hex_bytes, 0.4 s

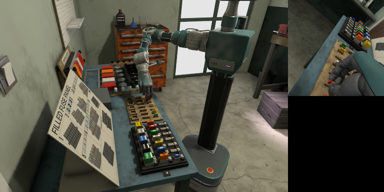R 24 522 879, 1 100 -7, 22 -7 -97, 1, tips 15 38 124, 23 56 125, 6 53 125, -10 41 64, -21 39 58. Camera 556, 0 51 86, 100 0 0

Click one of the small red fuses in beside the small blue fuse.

8028C2686800800800FFF7F67F580E8008008008008008008018007D28008147EA
